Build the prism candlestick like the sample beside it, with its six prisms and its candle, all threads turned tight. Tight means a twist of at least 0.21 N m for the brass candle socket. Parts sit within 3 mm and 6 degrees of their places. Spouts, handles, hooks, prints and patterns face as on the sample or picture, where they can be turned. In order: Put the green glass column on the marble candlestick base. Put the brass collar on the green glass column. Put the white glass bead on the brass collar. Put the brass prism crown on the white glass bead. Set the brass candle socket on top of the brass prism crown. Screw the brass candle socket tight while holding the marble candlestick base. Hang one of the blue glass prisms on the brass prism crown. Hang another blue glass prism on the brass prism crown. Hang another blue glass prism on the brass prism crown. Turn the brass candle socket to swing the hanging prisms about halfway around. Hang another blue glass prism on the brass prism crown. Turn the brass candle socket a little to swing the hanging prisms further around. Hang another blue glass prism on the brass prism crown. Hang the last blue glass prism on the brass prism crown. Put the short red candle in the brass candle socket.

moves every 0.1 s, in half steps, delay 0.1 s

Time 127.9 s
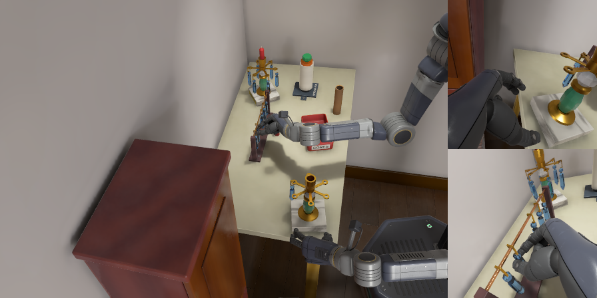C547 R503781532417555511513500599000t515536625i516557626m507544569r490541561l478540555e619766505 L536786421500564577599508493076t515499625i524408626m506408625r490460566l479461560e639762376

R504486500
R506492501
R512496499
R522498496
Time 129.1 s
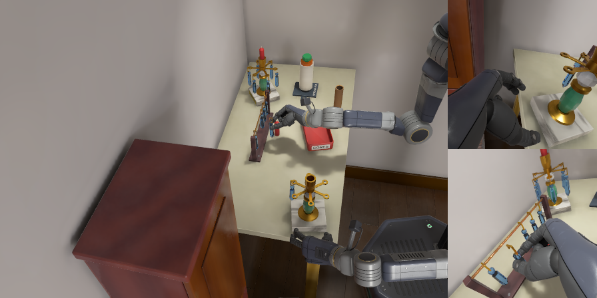C547 R516774531417554488487502599000t515536625i516557626m507544569r490541561l478540555e637772512 L536786421500564577599508493076t515499625i524408626m506408625r490460566l479461560e639762376

R519486514498462500500
R521486512498464502500
R521486510498464502500
R521484508498462500500
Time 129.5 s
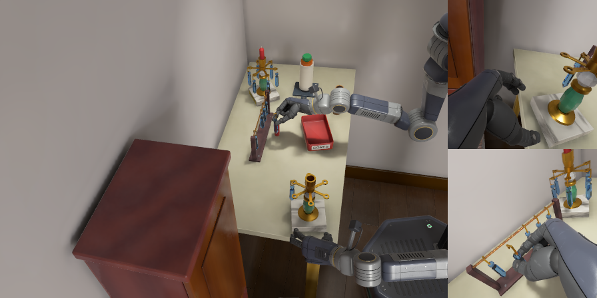C547 R521771533423553464460503591000t515536625i516557626m507544569r490541561l478540555e643773515 L536786421500564577599508493076t515499625i524408626m506408625r490460566l479461560e639762376

R524484504498462500500
R524484500496462500500
R524484496496462498500
R529480491498460498500
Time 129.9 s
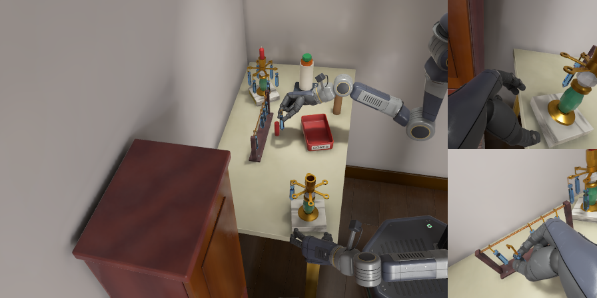C547 R526768534437552443436505576000t515536625i516557626m507544569r490541561l478540555e642773516 L536786421500564577599508493076t515499625i524408626m506408625r490460566l479461560e639762376

R534478485498462496500
R539474474501462494500t502507498r500501499
R546468462501464490500
R555458447505472486500
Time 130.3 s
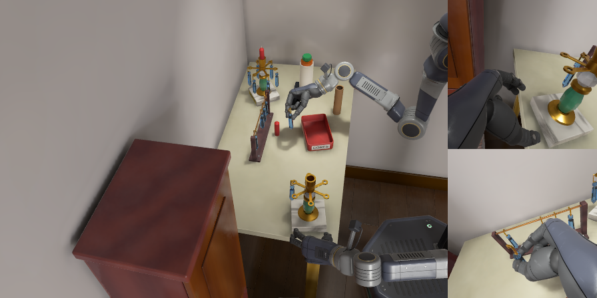C547 R534763530458553427416508554000t515536625i516557626m507544569r490541561l478540555e637772517 L536786421500564577599508493076t515499625i524408626m506408625r490460566l479461560e639762376

R559448433510480481500t501508498i501492498m500500499r500500499l501500499
R555438431514488475500t501509497m500500498
R548438440517496474500t501510497i502491497m500500497r500501498l500500498
R532456461512500479500t501511497i502490497m500500497r500501498
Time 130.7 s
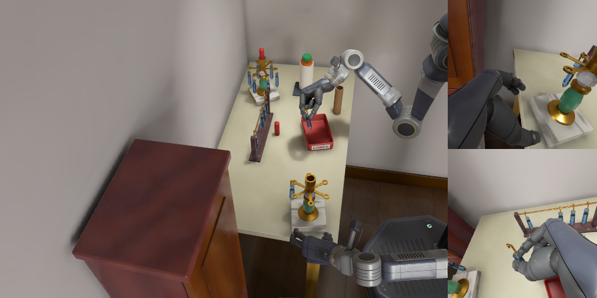C547 R547753516478563426411517541000t516536625i516557626m507544568r490541560l479540554e631771518 L536786421500564577599508493076t515499625i524408626m506408625r490460566l479461560e639762376

R516472477507502487500m500500497r500501497l500501498
R512476485507500491500m500501498
R514476485507500491500t501508497i501492497l500501499
R512476485505502492500t500506498i500494498m500500501r500500501
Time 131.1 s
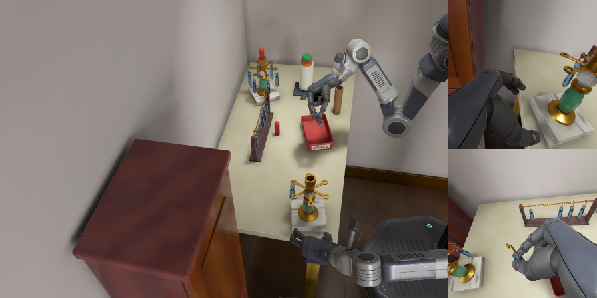C547 R552745510486571431413524543000t516537625i516557626m507545564r490542557l478541552e622768518 L536786421500564577599508493076t515499625i524408626m506408625r490460566l479461560e639762376

R512474485505502492500i500495498m500499502l501499501e474486536
R512474481507500493500m500499503r500499502l501499502e480484578
R514480481507502493500t501506498r500499502e484478599
R514484479505504492500e484470601
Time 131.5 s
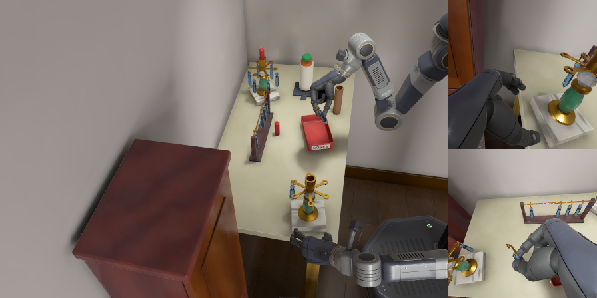C547 R554740506489575435415527546000t515536625i516557626m507544566r490542558l479541553e616765526 L536786421500564577599508493076t515499625i524408626m506408625r490460566l479461560e639762376

R514484477505504492500t501508498i501492498e478458596
R516484475505502492500t501509498m500500499r500501499e473448586
R516484475505502492500i502491497l500500499e469442573
R514486475507504493500t501510497i502490497m500501498r500501498l500501498e466438559
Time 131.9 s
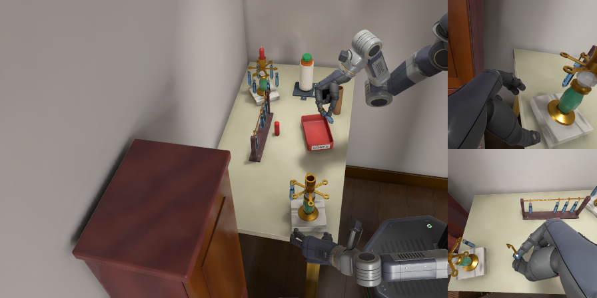C547 R557737501491578439418530550000t516536625i516557626m507544567r490542559l479541554e611756548 L536786421500564577599508493076t515499625i524408626m506408625r490460566l479461560e639762376

R519500452506512499500i501491497m500501498e464446535
R526518420505518509500t501507498i501494498e463472492
R525540412502520518500t501506498i501495498m500499501r500500501l501499501e481510464
R516558417497520526500m500499502r500499502e512538459
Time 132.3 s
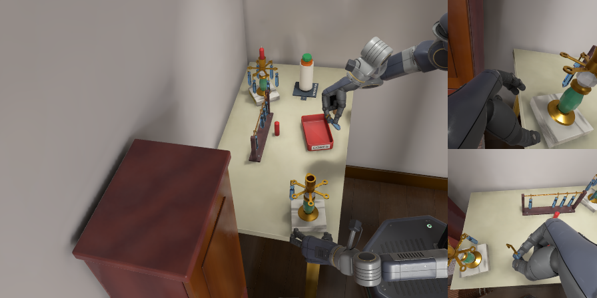C547 R560737493489581443423529556000t516537625i516557626m507545565r490542558l478542552e603745554 L536786421500564577599508493076t515499625i524408626m506408625r490460566l479461560e639762376

R513568429493520531500t500506498m500499503l500499502e533548469
R510570437493518533500i500494498e543546476
R508572442493518533500i500493498l500500501e540540478
R507574444491518531500i501494498e532532479
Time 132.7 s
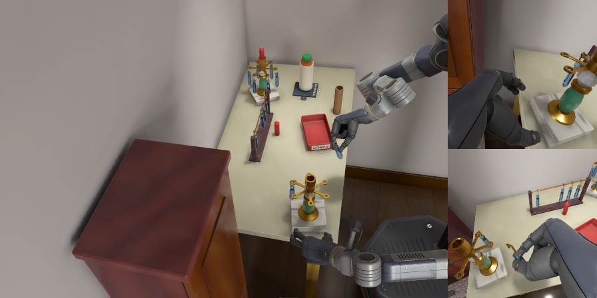C547 R563752474460574445428513569000t516536625i516557626m507544567r490541559l478540554e609755547 L536786421500564577599508493076t515499625i524408626m506408625r490460566l479461560e639762376

R499570446491516531500e523524474
R489564447491514529500r500500501e524526464
R478546458492510519500e530530459
R471524471495506510500t501507498i501493498e517520466
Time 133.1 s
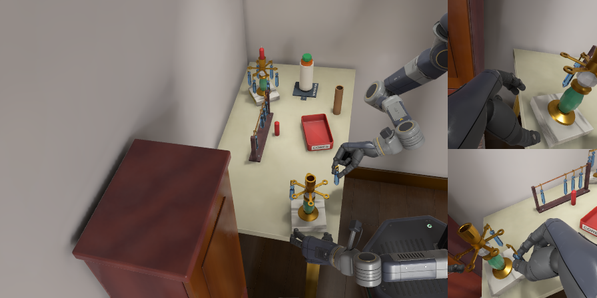C547 R561767461438558447436501577000t515536625i516557626m507544568r490541560l478540554e615761540 L536786421500564577599508493076t515499625i524408626m506408625r490460566l479461560e639762376

R477508488t501508498i501492498m500500499r500500499
R490500499t501507498i501493498l500500499
Rt501506498i501494498
hold
